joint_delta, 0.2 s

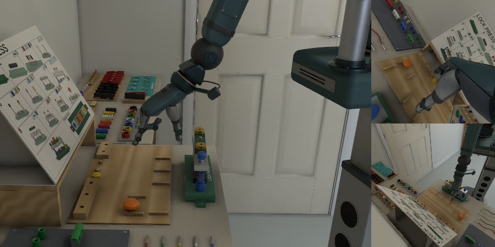R joints -83 45 113 -17 -11, 115 550 139, 12 2 -99, -4 100 2, 66, tips 15 -9 124, 15 100 126, 6 43 75. Torso joints 770. Base. Camera -808 759 558, 89 -27 -37, -28 -96 3

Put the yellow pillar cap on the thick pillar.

R507503470526482481t500515501i500491500m500500500 B500500500
